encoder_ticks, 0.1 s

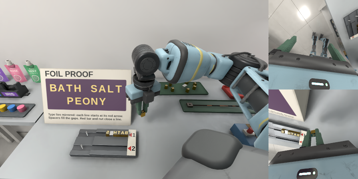R joints 115 63 -76 122 92 -98 72, 434 -291 895, 0 0 -100, -23 -97 0, 16. L joints 157 48 -85 115 126 -106 74, 380 209 1107, -1 0 -100, 0 -100 0, 110. Torso joints 338. Base. Head -40 38. Camera 203 -56 1251, 60 -51 -61, -64 -76 0
3358,2766,1184,3438,3095,929,2868,16,3832,2595,1075,3359,3478,837,2884,110,338,0,0,2048,1591,2478

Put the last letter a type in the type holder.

3372,2655,1169,3409,3093,931,2694,0,3835,2594,1077,3356,3480,834,2884,110,336,0,0,2048,1592,2478
